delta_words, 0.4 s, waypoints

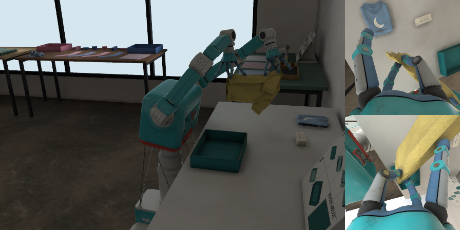R 291 481 1823, 4 97 -22, 21 -23 -95, 2, tips 0 -8 122, 84 0 118, 0 7 122, -85 0 117. L 568 481 1893, 22 89 -39, 16 -43 -89, 0, tips 0 5 123, 75 0 122, 0 -9 123, -75 0 122. Base. Camera 781, -1 35 94, 100 4 0

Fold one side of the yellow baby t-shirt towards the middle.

R right 20 up 7 near 24 tipnear 3 ccw 8 tipright 1 close 2t500521485i501500499m500471476r500500500 L right 9 up 6 away 15 tipnear 2 ccw 7 tipleft 2 open 1t500477483i501500500m500530476r500500500 B500500500
